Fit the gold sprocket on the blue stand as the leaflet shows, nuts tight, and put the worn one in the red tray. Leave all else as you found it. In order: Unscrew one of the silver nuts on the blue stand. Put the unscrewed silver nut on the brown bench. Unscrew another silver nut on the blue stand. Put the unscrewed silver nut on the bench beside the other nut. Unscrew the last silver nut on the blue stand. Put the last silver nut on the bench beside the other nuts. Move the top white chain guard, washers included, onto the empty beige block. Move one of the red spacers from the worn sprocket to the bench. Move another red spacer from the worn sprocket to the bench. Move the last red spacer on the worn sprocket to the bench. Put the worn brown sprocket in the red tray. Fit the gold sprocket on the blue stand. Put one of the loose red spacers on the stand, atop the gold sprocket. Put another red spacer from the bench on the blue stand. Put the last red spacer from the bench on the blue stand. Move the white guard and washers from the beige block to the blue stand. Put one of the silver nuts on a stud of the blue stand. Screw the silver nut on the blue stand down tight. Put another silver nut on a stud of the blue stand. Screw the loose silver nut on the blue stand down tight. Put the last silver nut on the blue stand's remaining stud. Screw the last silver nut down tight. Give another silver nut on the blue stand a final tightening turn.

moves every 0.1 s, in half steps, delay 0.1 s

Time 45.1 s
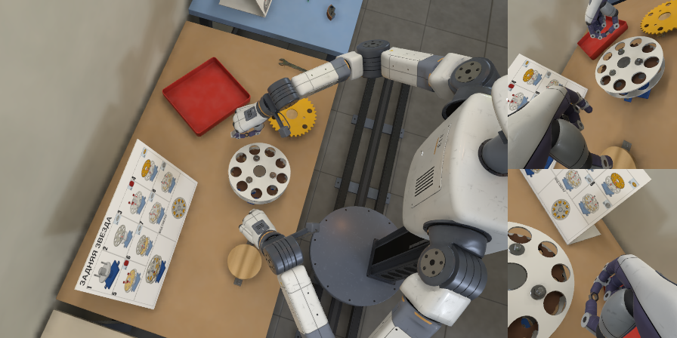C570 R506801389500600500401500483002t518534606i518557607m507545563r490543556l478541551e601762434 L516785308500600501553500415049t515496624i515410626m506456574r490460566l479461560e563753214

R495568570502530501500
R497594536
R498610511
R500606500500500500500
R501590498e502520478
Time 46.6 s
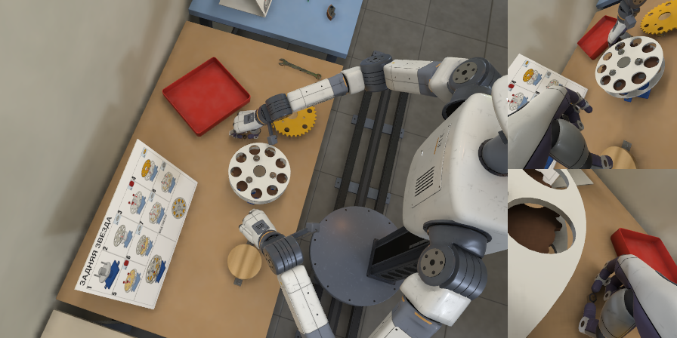C570 R506836401500600500400500501009t518530606i518563608m507545563r490543556l478541551e607771428 L516785308500600501553500415049t515496624i515410626m506456574r490460566l479461560e563753214

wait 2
R500478500i500501500m500499504r500500503l501498502
R500452500m500499505l501498503
R500424500i499501500m500499507r500498505l500499505
R498406499m500500506r500499503l500499503 L500500500
R498392499t500500501m500500505r500497504l500500502
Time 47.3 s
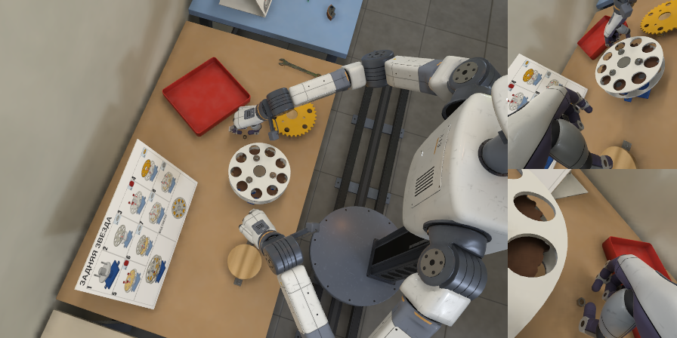C570 R505822401500600500400500501009t518530606i518564608m507544571r490542561l478539555e607768432 L516785308500600501553500415049t515496624i515410626m506456574r490460566l479461560e563753214

R503392492r500498503l500500502
R510404469r500498503l501500502e485476517
R518426441m500500501r500500502
R525456414r500500502l501500502
R530482399
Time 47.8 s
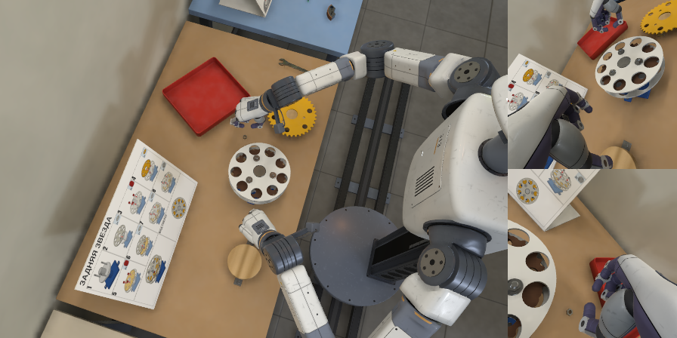C570 R508801393500600500400500501009t518530607i518564608m507544573r490540565l479539558e605764435 L516785308500600500553500415049t515496624i515410626m506456574r490460566l479461560e562753214

R531500397
R528510409l500500501
R519522439
R510532469
R504524490
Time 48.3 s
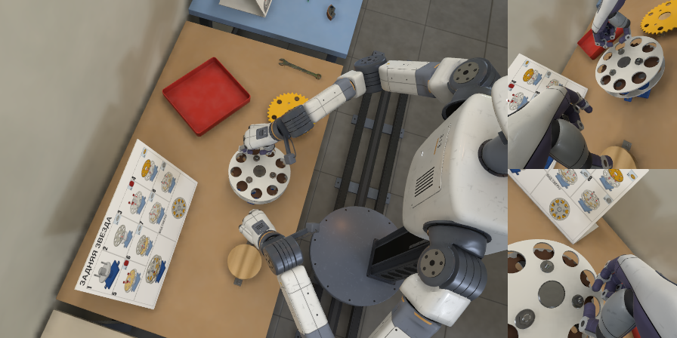C570 R514803372500600500400500501009t518530607i518564608m507544574r490540566l479539560e601770426 L516785308500600501553500415049t515496624i515410626m506456574r490460566l479461560e562753214

hold
R500502500
hold
hold
R500512500
R503522502
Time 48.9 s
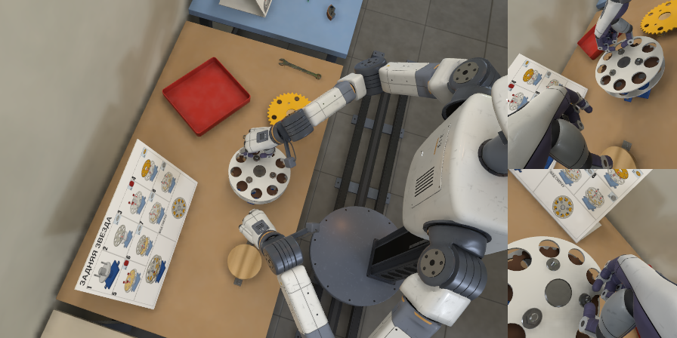C570 R515805371500600500400500501009t518530607i518564608m507544574r490540566l479539560e602771424 L516785308500600501553500415049t515496624i515410626m506456574r490460566l479461560e562753214

R515518514502500501500
R524506522
R520500491e509500505
R504500455
R475500449498498499500
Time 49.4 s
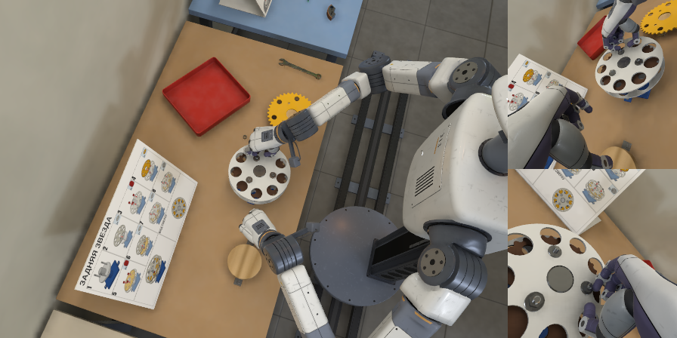C570 R518808373499600502400499503010t518530607i517566608m507544574r490540566l479539560e605772425 L516785309500600500553500415049t515496624i515410626m506456574r490460566l479461560e562753214

R458500458
R464500513
R490498550
R524500552
R543504534
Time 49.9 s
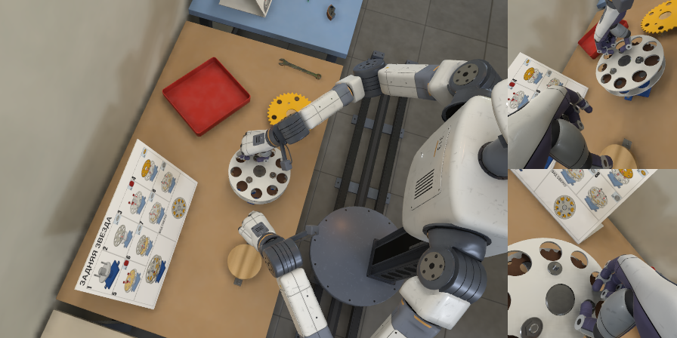C570 R513808371500600500400500500011t525528607i518564608m507544574r490540566l479539560e601771423 L516785307500600501553501415049t515496624i515410626m506456574r490460566l479461560e563753214

R534504483t495502499
R510502443t499501499
R477498446
R460500461
R465498523e483484508
